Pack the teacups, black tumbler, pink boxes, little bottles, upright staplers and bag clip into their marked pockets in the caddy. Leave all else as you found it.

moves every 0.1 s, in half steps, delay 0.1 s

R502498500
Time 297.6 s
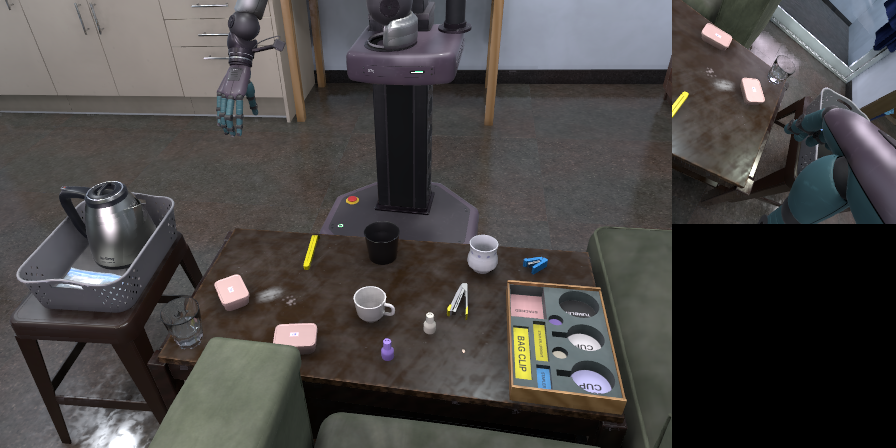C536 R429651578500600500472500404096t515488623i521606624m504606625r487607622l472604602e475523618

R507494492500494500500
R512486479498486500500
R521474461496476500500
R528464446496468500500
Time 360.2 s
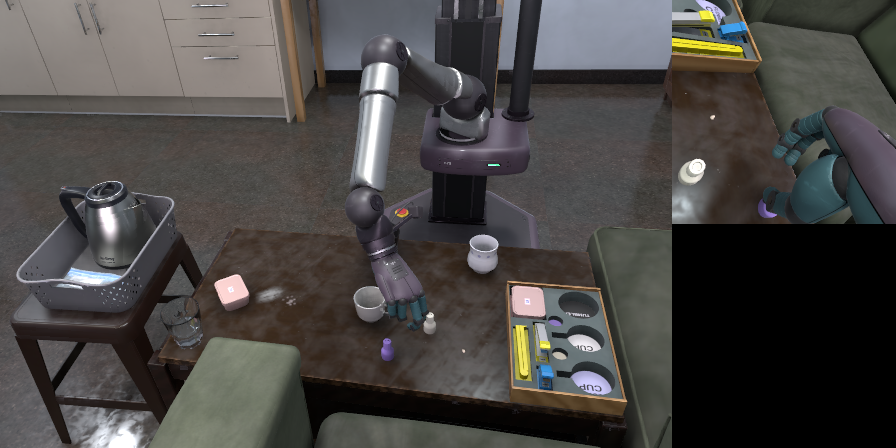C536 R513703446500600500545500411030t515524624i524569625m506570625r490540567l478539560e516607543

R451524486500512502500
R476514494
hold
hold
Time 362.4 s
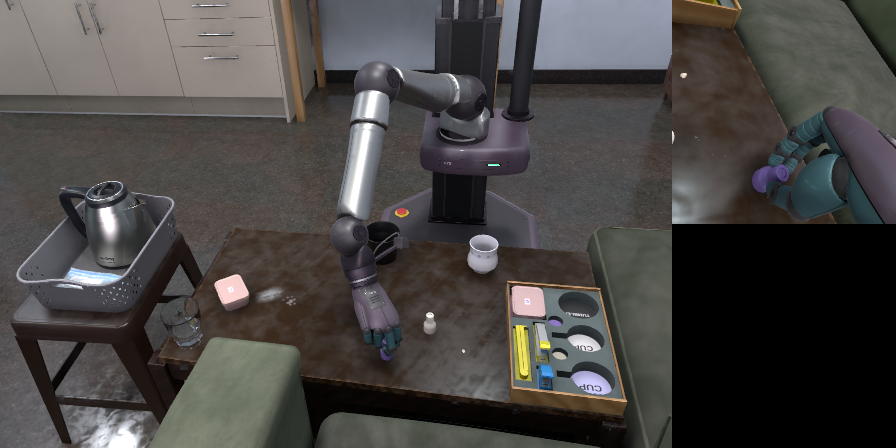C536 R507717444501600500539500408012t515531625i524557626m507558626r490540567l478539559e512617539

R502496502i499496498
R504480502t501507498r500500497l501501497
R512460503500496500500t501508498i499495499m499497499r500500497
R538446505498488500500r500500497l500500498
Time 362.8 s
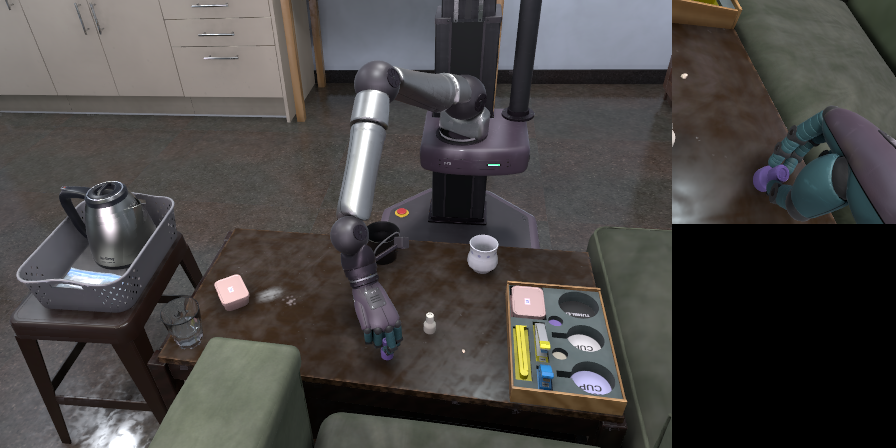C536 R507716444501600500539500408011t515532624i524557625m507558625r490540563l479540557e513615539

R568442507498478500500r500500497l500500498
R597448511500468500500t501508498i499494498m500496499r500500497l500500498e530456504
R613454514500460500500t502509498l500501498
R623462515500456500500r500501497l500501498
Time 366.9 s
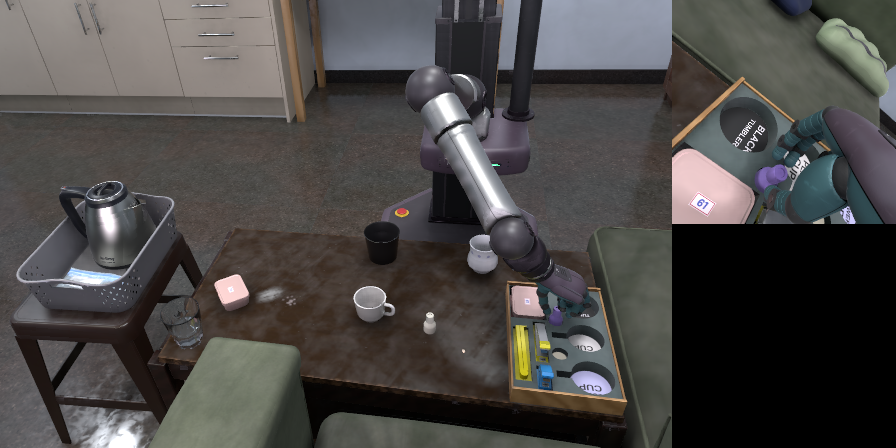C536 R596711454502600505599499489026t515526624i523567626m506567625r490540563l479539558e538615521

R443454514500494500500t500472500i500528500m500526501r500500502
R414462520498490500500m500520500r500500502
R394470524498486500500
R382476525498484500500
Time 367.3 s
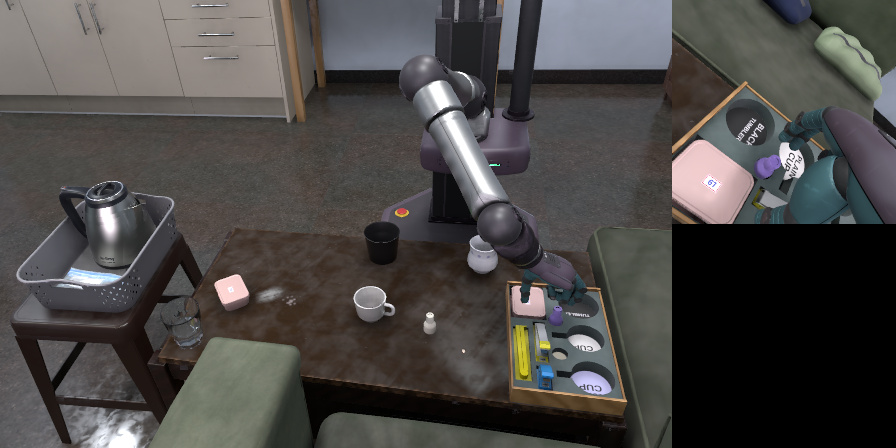C536 R585702456501600504600499493082t515499624i523596626m506595626r490540565l478539560e532610528

R378482527498482500500
R376486527498482500500
R376490527498482500500
R376492527500484502500
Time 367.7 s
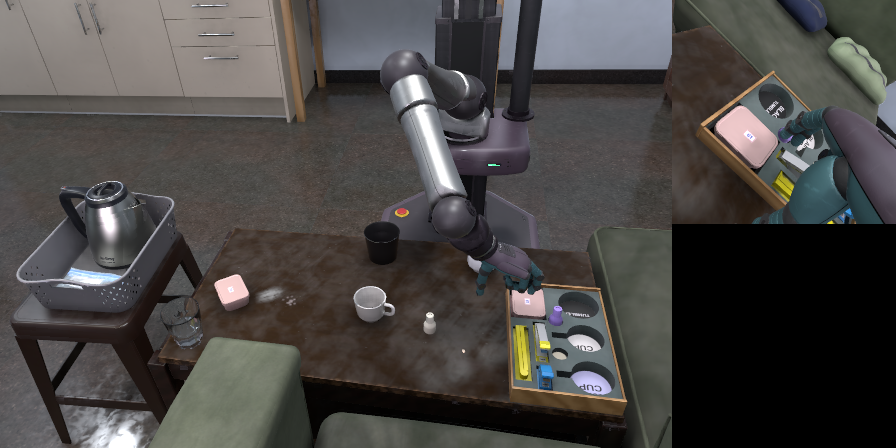C536 R564699460501600503600498504085t515497624i523597626m506597625r490540566l478539560e523610533

R376494527500484502500
R376496527498484502500
R376498527498484500500
R376502527498482500500
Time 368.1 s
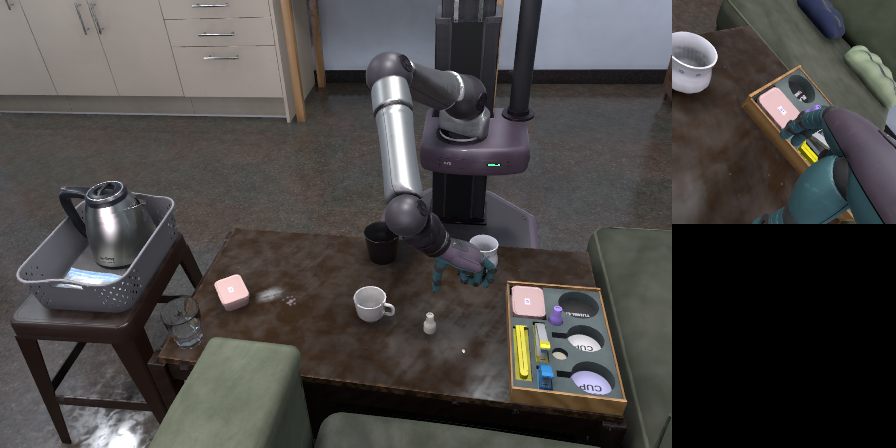C536 R542698465501600502599499514085t515497624i523597626m506597625r490540566l478539560e516613538

R378504527498482502500
R378506527498482502500
R380508527498484502500
R380514527500484502500
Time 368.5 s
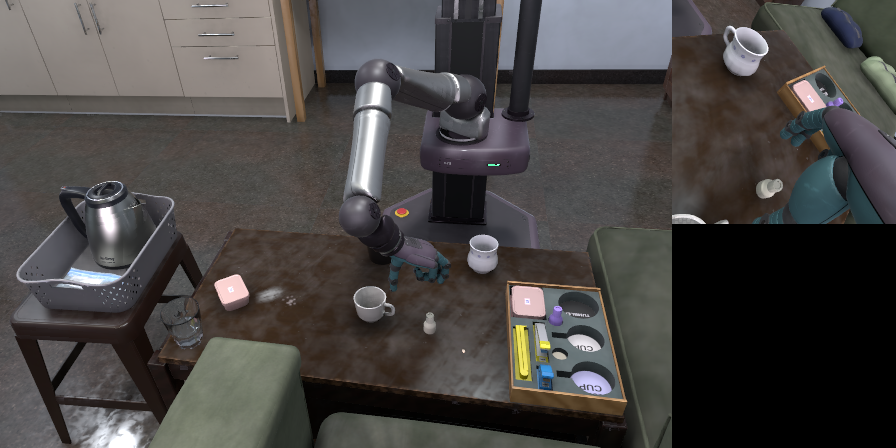C536 R523699469501600500597499523085t515497624i523597626m506597625r490540566l478539560e512617539

R392520524500486502500
R418526518
R447524512
R473516508500498500500
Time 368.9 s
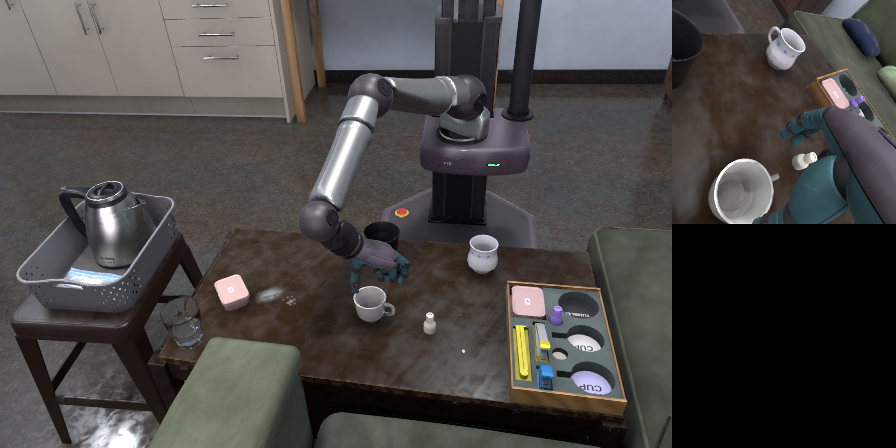C536 R503702473500600500595500531085t515497624i523597626m506597625r490540566l478539560e508625539

hold
hold
hold
R502524498500500502500
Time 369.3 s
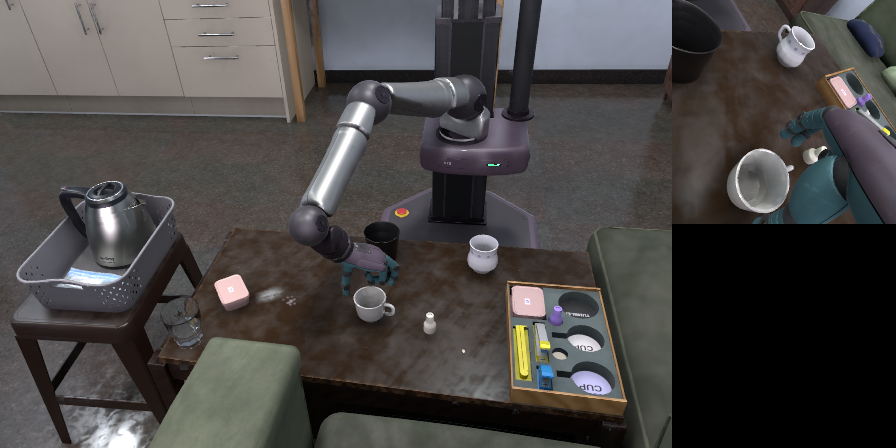C536 R500704474501600500595499532085t515497624i523597626m506597625r490540566l478539560e507627538

R504548498t500507500i500495500m500494500
R504562498t500513500i500489500m500488500
R502554500i500489500
R502534500t500504500i500499500m500498500
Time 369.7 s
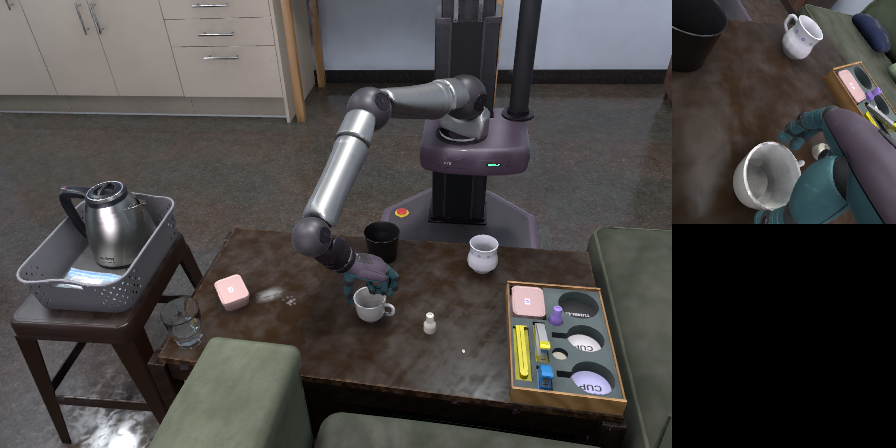C536 R500712473500600500595500532069t515505624i523589626m506589625r490540566l478539560e507631537

Rt500509500i500498500m500497499r500501498l501500498
Rt501516499i500494500m500494499r500500497l501500497
Rt501519499i500491500m500491499
Rt501520498i499488500m500488499r500500497l501500497
Rr500500497
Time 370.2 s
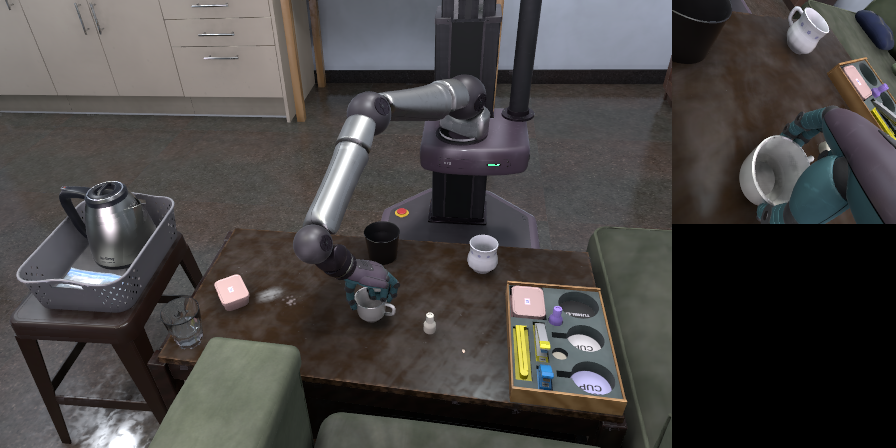C536 R500715473500600500595500532063t515510624i524587626m506587625r490540563l479539557e507633536

Rt500517499i499490500m500489499l501500498
R500496502t500515499i499492500m500491499r500500497l500500498
R504474500500502500500t500514499i499493500m500492499l500500498
R510452499500506500500t500513499m500493499r500501497l500500498
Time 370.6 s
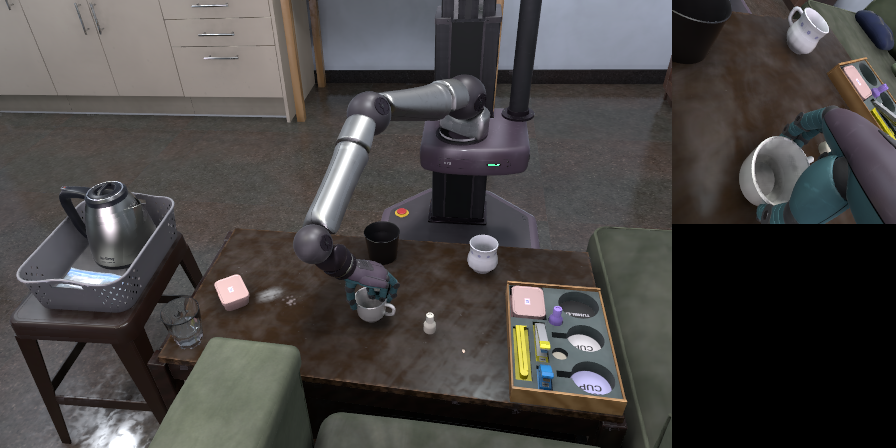C536 R500715473500600500595500532062t515509625i524586626m506586625r490540560l479539555e507633537

R522438496500518500500l500501498
R533440492500530500500
R545446487500540500500
R551452486498544500500t501514499r500501499l500501499
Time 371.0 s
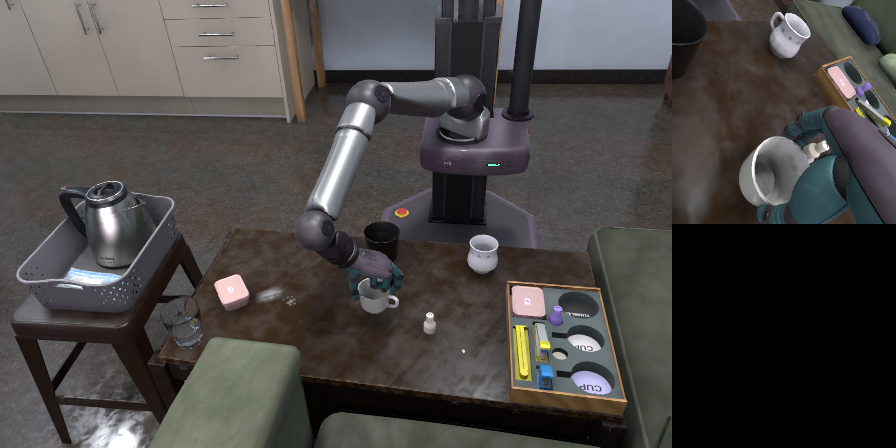C536 R504706472500600500598500520063t515509624i524586626m506586625r490541557l479540552e507623541

R555458484500546500500
R555462486500548500500
R559466484500548500500r499501499l500501499
R559468484498548500500
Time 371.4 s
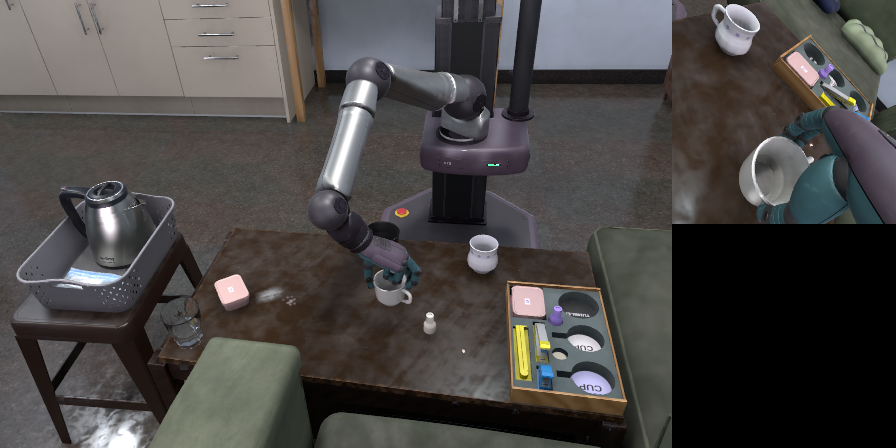C536 R512699470499600501600501496063t515509624i524586626m506586625r490541557l478541551e508615545

R561470482498546500500
R561472482498546500500
R561472482500546498500
R561474482500546498500
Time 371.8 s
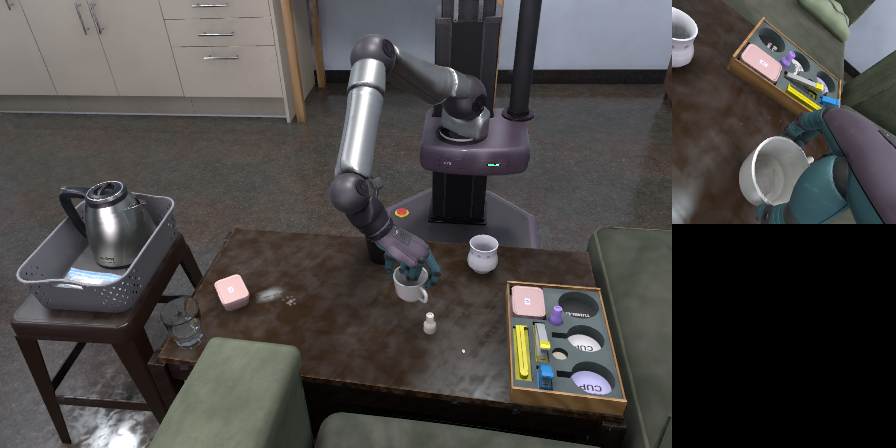C536 R523694466499600500595501467063t515509624i524586626m506586625r490542556l478542551e512605550

R563476483498546500500
R563478483498546500500
R563478483498546500500
R563480483500546500500
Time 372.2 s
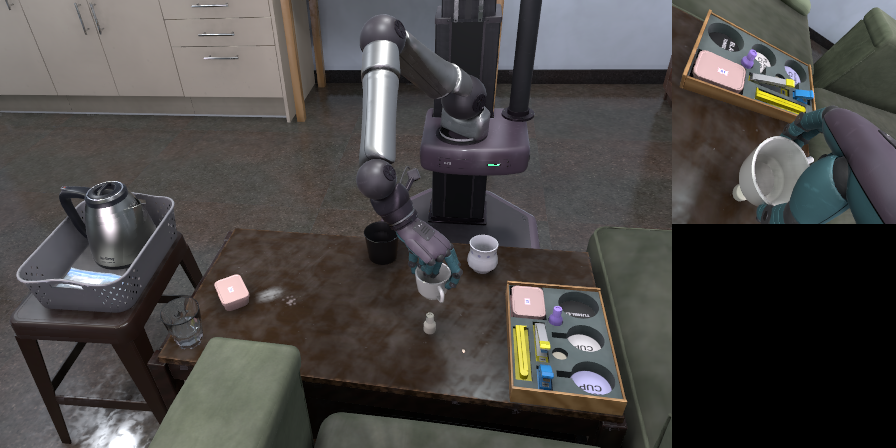C536 R534690463499600500582501442063t515509624i524586626m506586625r490542556l478542551e518596553

R563482483500546500500
R563482483500546500500
R565482483498548500500
R565484483498548500500
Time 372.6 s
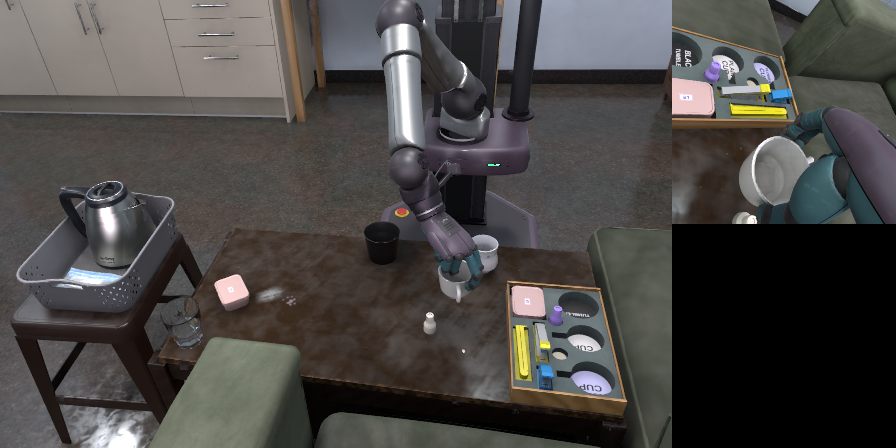C536 R545687460500600501562501421063t515509624i524586626m506586625r490542556l478542551e528588553

R565486483500546500500
R565488483500546500500
R566490481500546500500
R565490483500546500500
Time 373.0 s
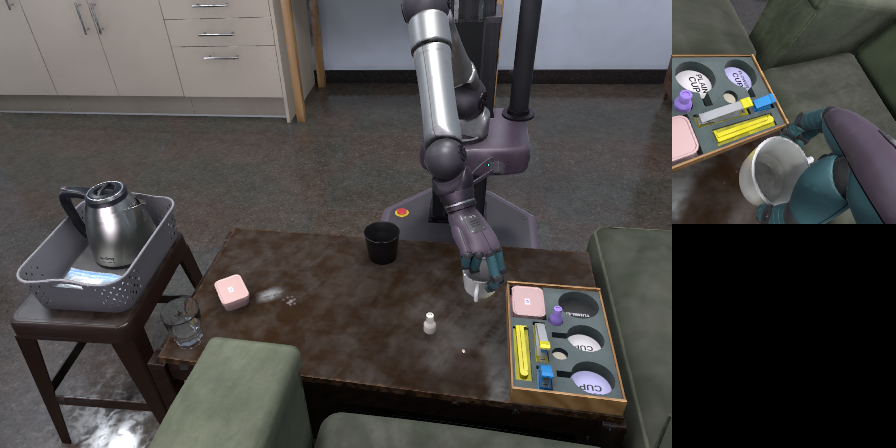C536 R557685456500600501537501407063t515509624i524586626m506586625r490542556l478542551e542581552

R566490481500546500500
R565492483500546502500
R566494481498548502500
R568496481498548500500
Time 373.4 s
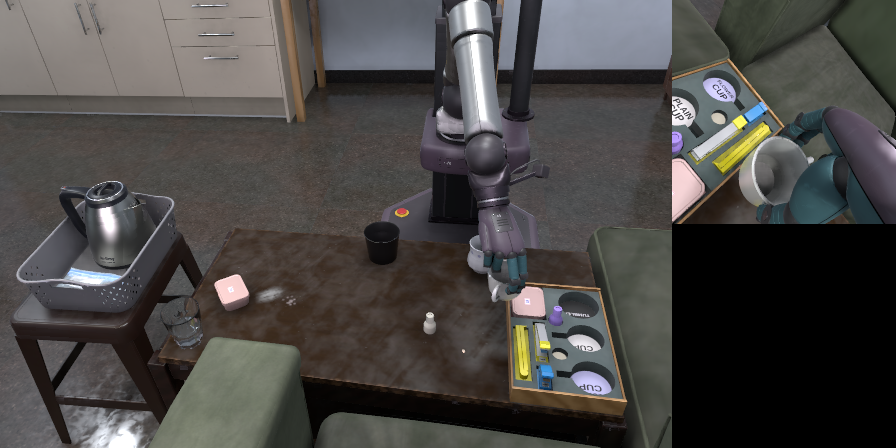C536 R568684453500600501509501400063t515509624i524586626m506586625r490542556l478542551e564578549

R566496481498548500500
R566500481500546500500
R565502483500546502500
R566506481500546502500
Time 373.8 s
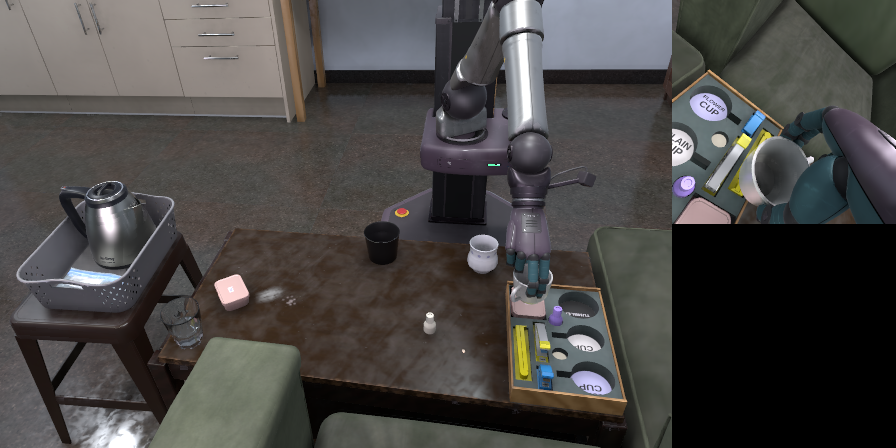C536 R579684450500600501480501402063t515509624i524586626m506586625r490542556l478542551e589580548

R565508483500548502500
R563512483500548500500
R563518483498548500500
R559524484498546500500
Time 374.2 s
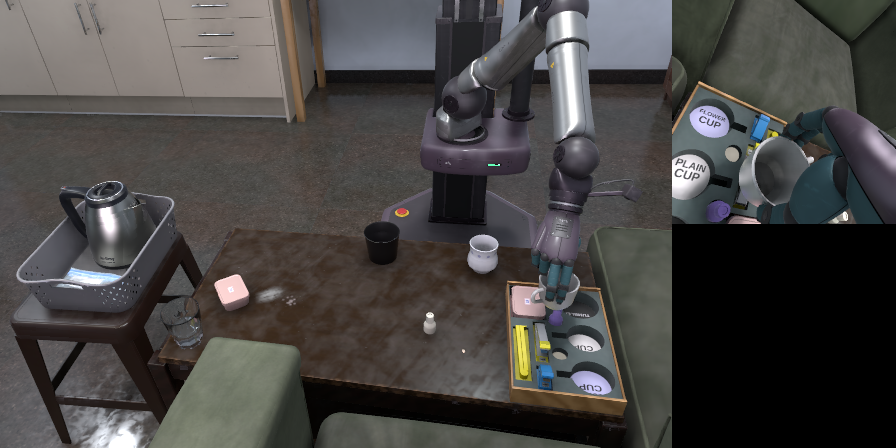C536 R592686446500600501450501413063t515509624i524586626m506586625r490542556l478542551e617593548

R557532484500546500500
R551538486500546500500
R543548487500546500500
R535554491500544500500
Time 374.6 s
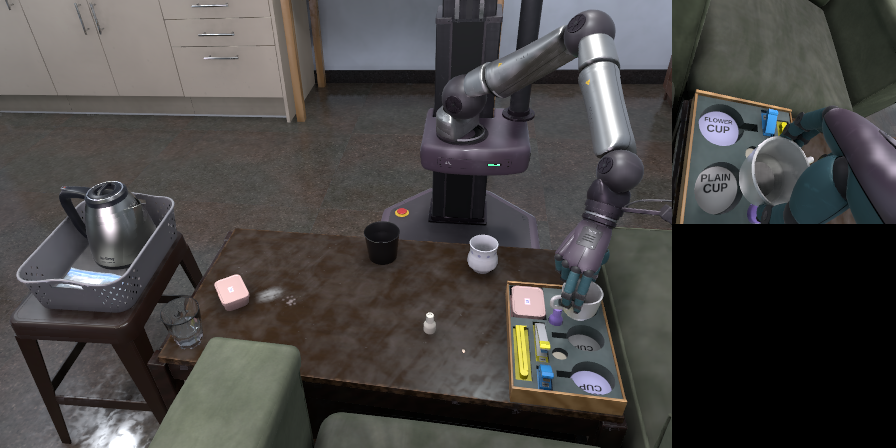C536 R603692443500600500428500431063t515509624i524586626m506586625r490542556l478542551e629608545

R525558494500534500500t499514499r500501500e532578476
R514556497500522500500
R506538500
R502518502
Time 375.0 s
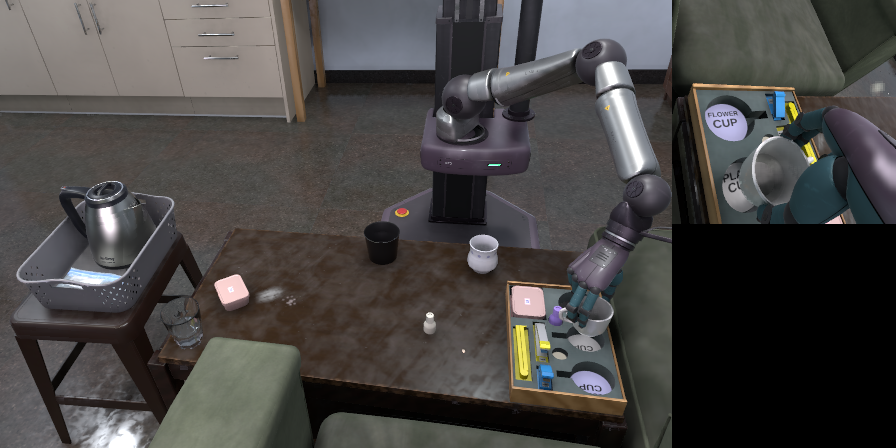C536 R607701441500600500416500445063t514509624i524586626m506586625r490543556l478542551e633618542

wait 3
Rt501513499
hold
hold
R496496502
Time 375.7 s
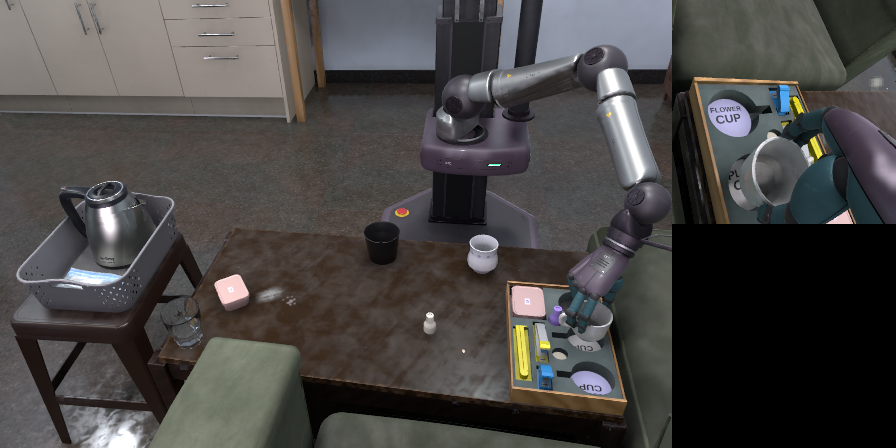C536 R607704441500600501416500446063t514509624i524586626m506586625r490543556l478542551e633620541

hold
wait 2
R500498500
hold
R500506500
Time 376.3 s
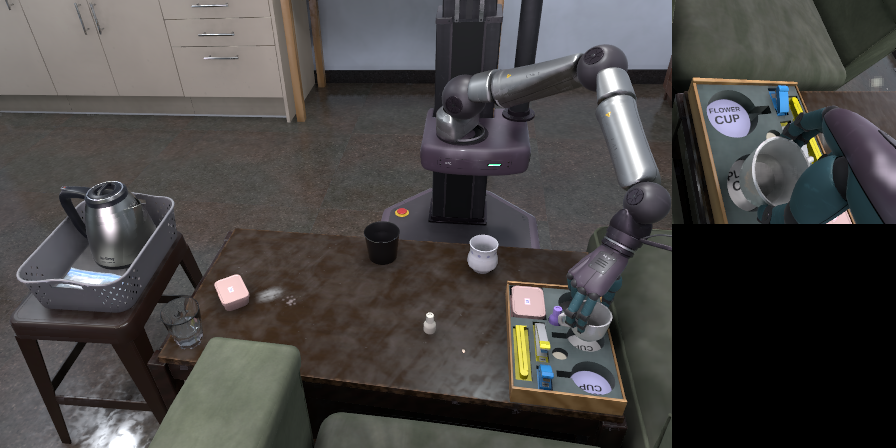C536 R607704441500600501416500446063t514509624i524586626m506586625r490543556l478542551e633619541

R500520500500502500500
R500534500t502513499
R498542500
R498538500
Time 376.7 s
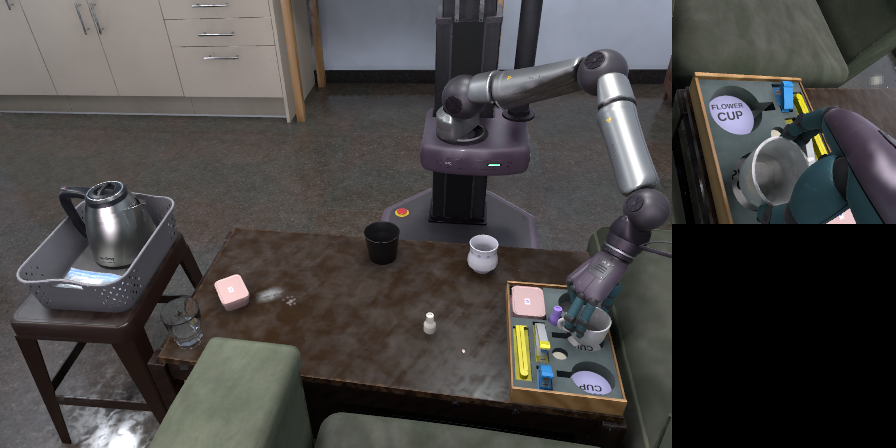C536 R607709441500600501415500447063t515509624i524586626m506586625r490543556l478542551e634623540

R498528500i499494500
R500518500t500506500i500497500m500497500
Rt499500500i500499500m500500501
R500504502t500498500i500502500m500502500
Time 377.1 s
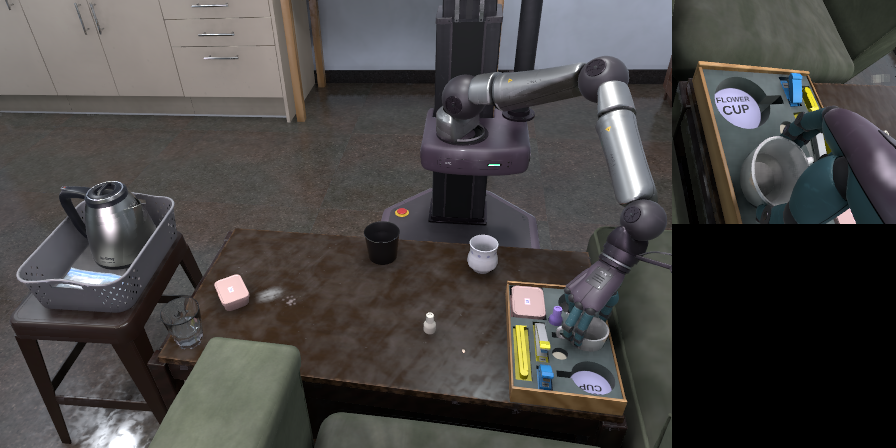C536 R607713441500600501415500447064t516508624i524587626m506586625r490543556l478542551e634625539

Rt500496500i500504500m500504500
Rt500491500i500510500m500509499r500499502l500499501
Rt500491500i500508500m500507500r500497503l501497503
Rt500495500i500503500r500498506l500499504
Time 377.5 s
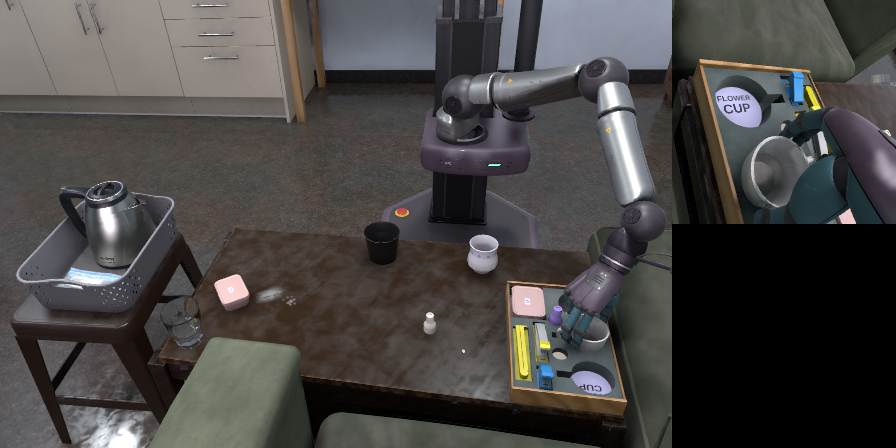C536 R607714441500600501415500447080t515500624i524596626m506594625r490541557l478541552e634625539

Rr500499504l501499503
R498486502l501500506
R498466502r500500502
R488448503500498500500t500512500i500490500m500488500r500500505
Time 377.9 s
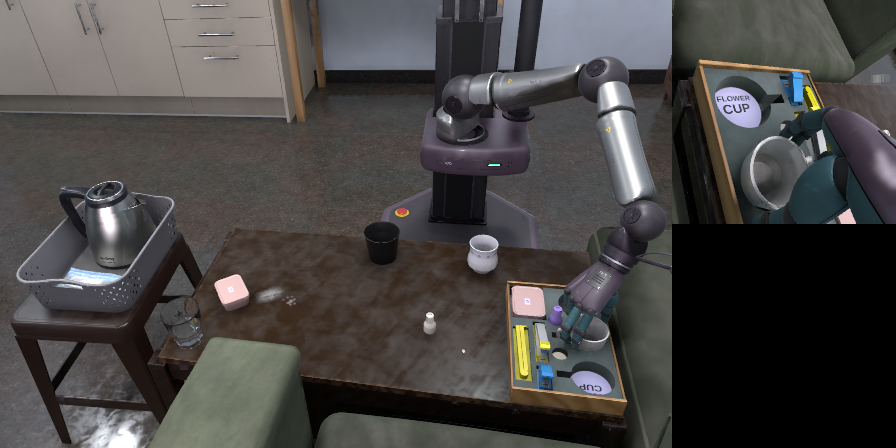C536 R607713441500600501415500447082t515498624i524595626m506595625r490540562l479539557e634625539

R467444510500496500500l500500502
R437450517500492500500t500511500i500490500m500488500
R408460525500488500500t500511500i500490500m500488500
R387470530500484500500t499510500i500490500m500488500
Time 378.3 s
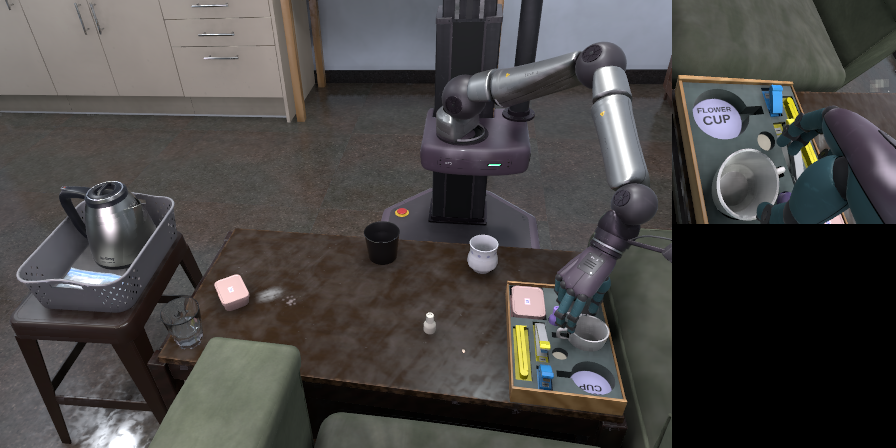C536 R598703443500600501418500443055t516512625i524582626m506580626r490540566l479539560e630615541

R377478531500482500500t499510500i500489500m500489500
R375484533500480500500t500508500i500494500m500495500
R373488535500482500500t500503500i500494500m500497500
R373492535498482500500t500503500
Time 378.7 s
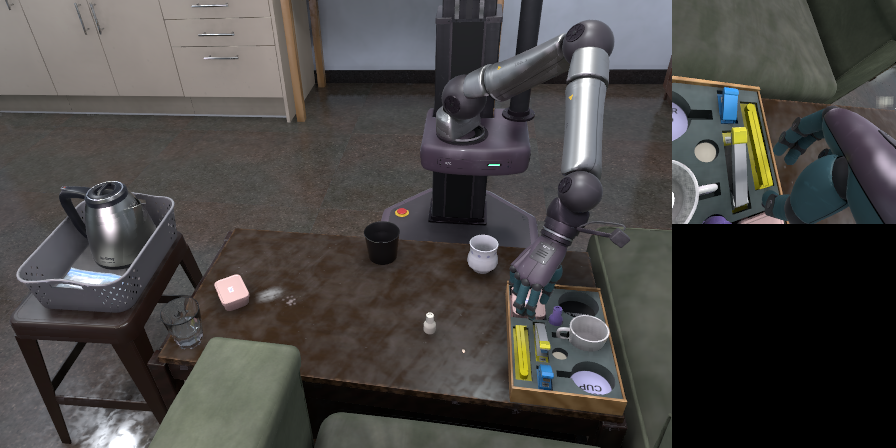C536 R579700448500600501424501435035t515522625i524572626m506571626r490540566l479539560e623606541

R373496535498482500500t500502499i500496499m500497499r500500499l500500499
R373500533498480500500t501507499i500495499m500496499r500500498l500500498
R373504533498482500500t500501500i500500499m500501500r500499500l501500500
R375508533498482500500i500502500m500502500r500500501
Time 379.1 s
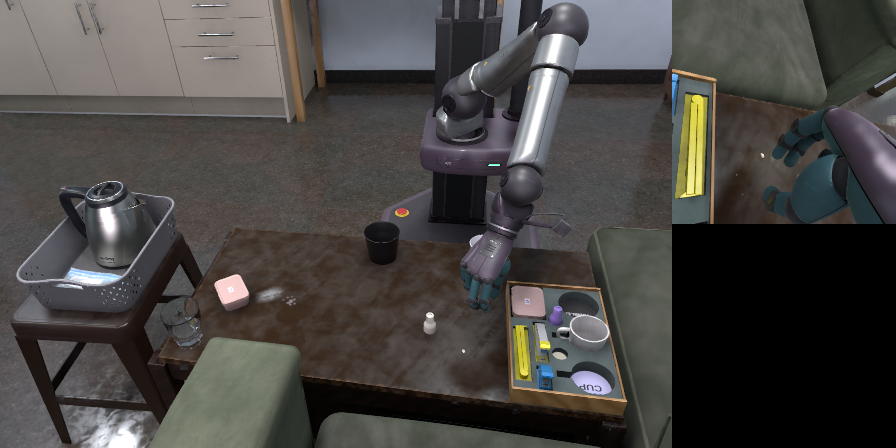C536 R556700454500600500432500427026t515526624i524567625m506567625r490540565l478539559e607595538

R377514533500482500500
R394520528500486500500
R418526520500490500500
R451524514
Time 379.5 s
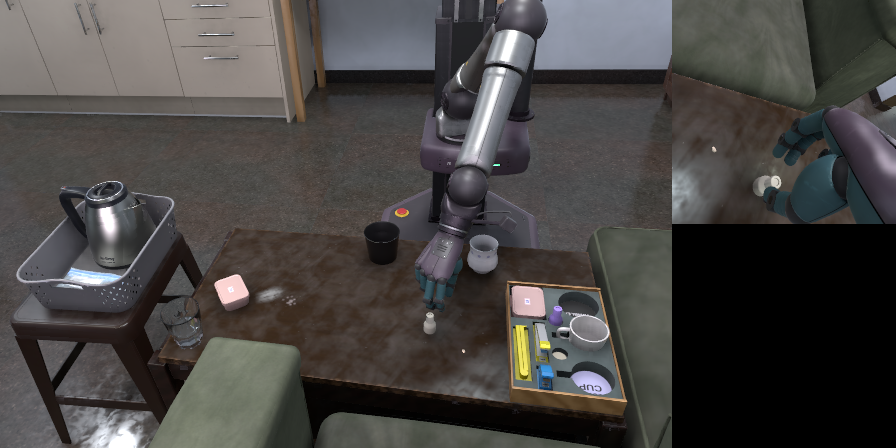C536 R534704459500600500440500420030t515525624i524569625m506570625r490540566l479539560e581588535

R475516508
hold
hold
hold
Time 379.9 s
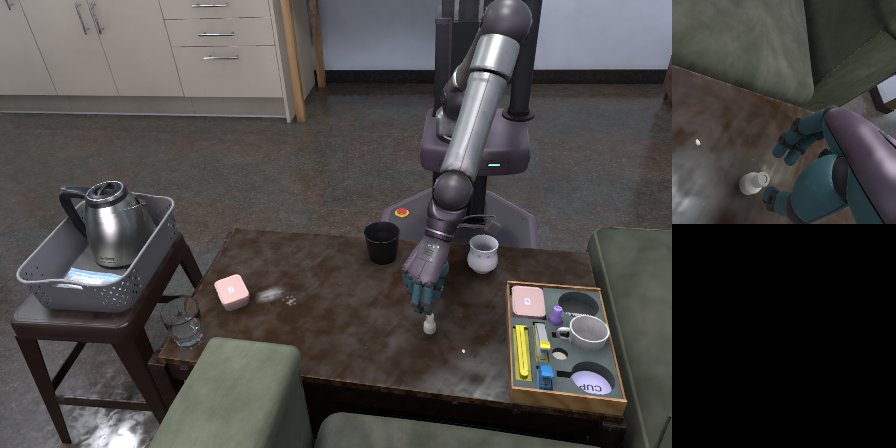C536 R531706460500600500440500420030t515525624i524569625m506570625r490540566l479539560e577589534

R498524502498500500500
R498548504t500505500i500496500m500496500
R498564504
R498556502t500505500i500496500m500496500
R498536502t500504500i500496500m500496500
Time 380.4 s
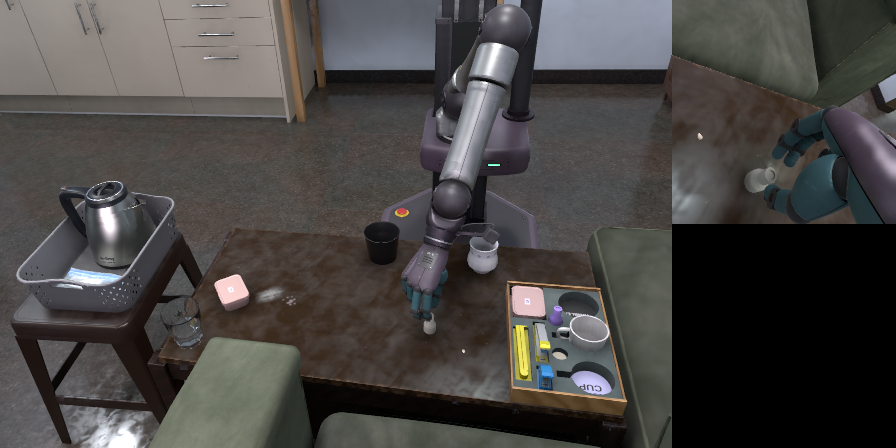C536 R531713460500600500440500420024t515528624i524567625m506567625r490540566l479539560e576592530

Rt500504500i500496500m500496500
Rt500504500i500496500m500496500
Rt500504500i500495500m500496500
Rt500504500i500495500m500496500
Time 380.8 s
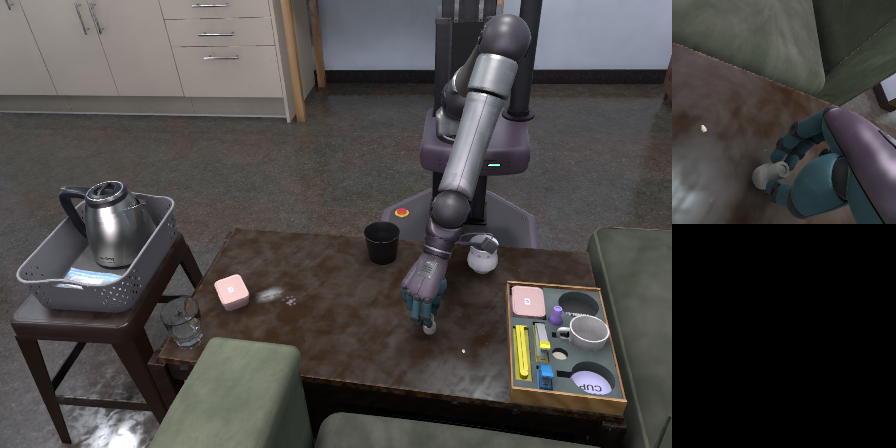C536 R531717460500600500440500420015t515532624i524562625m506562625r490540566l479539560e576595527

Rt500499500i500501500m500496500
Rt500502499i499498499m500501500
Rt501507498i499496499m500499499r500500499l500500499
Rt501512496i499494498m500498498r500500497l500500497
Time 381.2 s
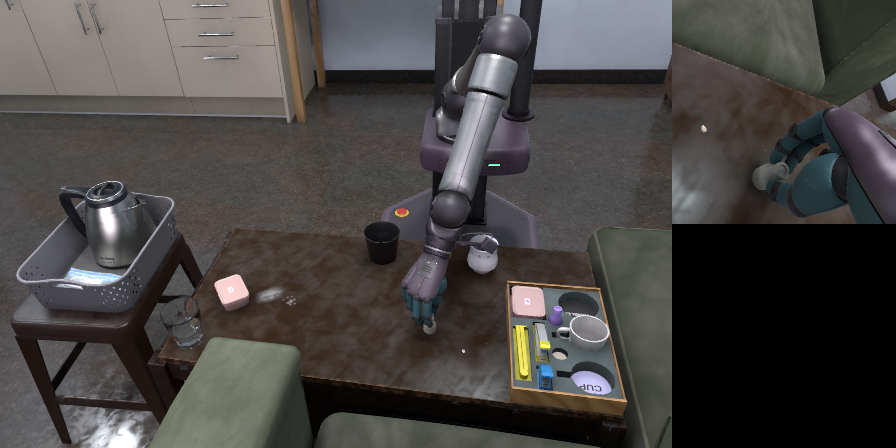C536 R531717460500600500440500420013t515532625i524561626m506559625r490540566l479539560e576595527

Rt501509498i499495499m500497499
Rr500500497
Rr500500497l501500498
R500496500i499494498l501500498
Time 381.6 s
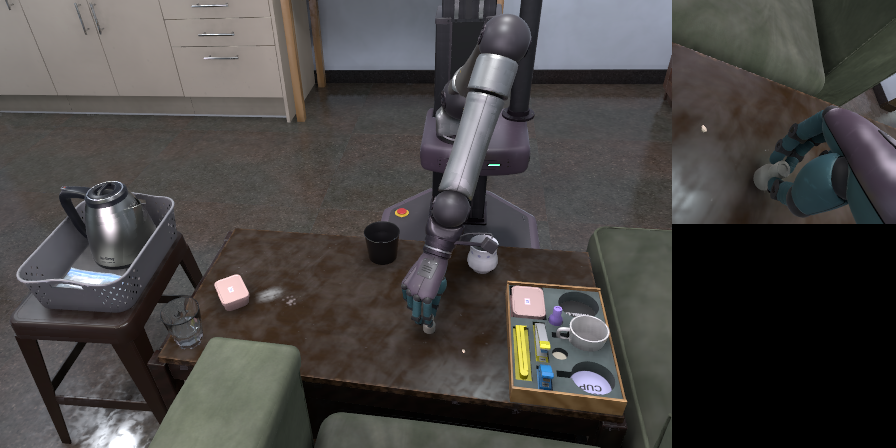C536 R531717460500600500440500420011t515535624i524561626m506559625r490540563l479539557e576595527

R502478500r500500497l501500498
R508454497500498500500r500500497l500500498
R527430488500490500500
R548416479500482500500i499495499r500501498l500500498
